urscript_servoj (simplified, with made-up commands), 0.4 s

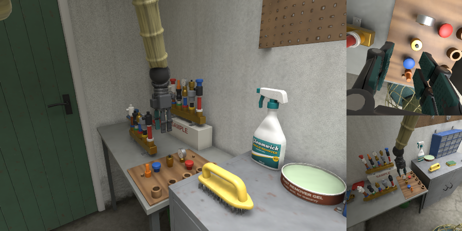R joints 136 9 0 107 -15 -30 50, 719 -289 184, 0 -1 -100, -68 -73 1, 43. Torso joints 727. Camera 15 -543 449, 92 27 -28, 27 -96 -4
servoj([2.3820, 0.1627, 0.0050, 1.8669, -0.2574, -0.5239, 0.8665])
rq_move(157)
set_torso([0.727])

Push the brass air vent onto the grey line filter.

servoj([2.2634, 0.1839, -0.0287, 1.8755, -0.2677, -0.3907, 0.8392])
